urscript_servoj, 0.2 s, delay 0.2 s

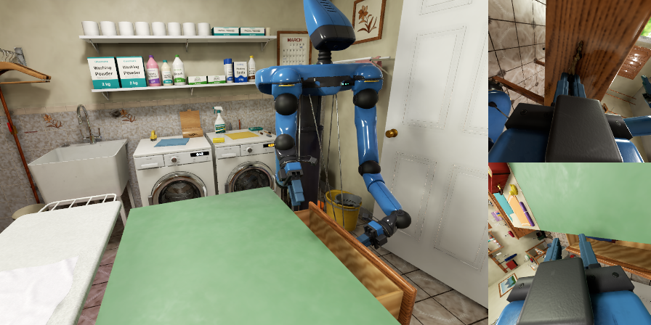R joints 23 10 134 13 -102 79, 523 -347 298, 69 -4 -72, -72 5 -69, 36. L joints -14 16 62 72 -69 -5, 519 -99 54, 6 -93 -36, 2 -36 93, 11. Torso joints 572. Base. Camera 1223 -672 697, -93 19 -32, 22 98 -4
servoj([0.3985, 0.1746, 2.3434, 0.2350, -1.7796, 1.3741]) # right
rq_move(156) # right
servoj([-0.2474, 0.2815, 1.0821, 1.2510, -1.2065, -0.0889]) # left
rq_move(226) # left
set_torso([0.572])
set_base([0.000, 0.000, 0.0000])

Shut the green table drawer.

servoj([0.3993, 0.1762, 2.3391, 0.2361, -1.7783, 1.3735]) # right
servoj([-0.3601, 0.3557, 0.9685, 1.2714, -1.0911, -0.0912]) # left
rq_move(232) # left
